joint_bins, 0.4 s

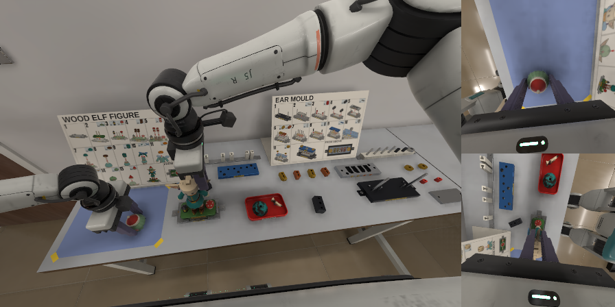R joints 114 0 -110 93 -66 73 -7, 383 49 942, 0 -5 -100, -100 -3 0, 16. L joints 90 66 -121 119 -106 64 -31, 353 303 769, 0 0 -100, 100 4 0, 58. Torso joints 350. Base. Head -5 48. Camera 148 -7 1317, 67 -6 -74, -9 -100 0

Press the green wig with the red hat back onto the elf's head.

131 129 131 128 131 131 127 31 135 133 132 134 134 137 126 95 128 128 128 128 128 128
